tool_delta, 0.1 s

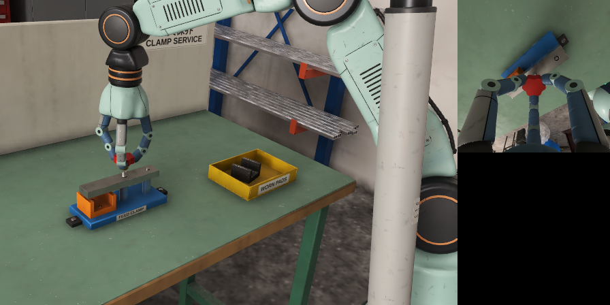R -159 425 860, 0 100 -1, 90 -1 -44, 28, tips 0 -21 146, 19 11 146, -20 12 146. Base. Camera 536, 4 42 91, 99 -11 0

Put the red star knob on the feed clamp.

R501500503500500500485t500526486i466480475m531482478
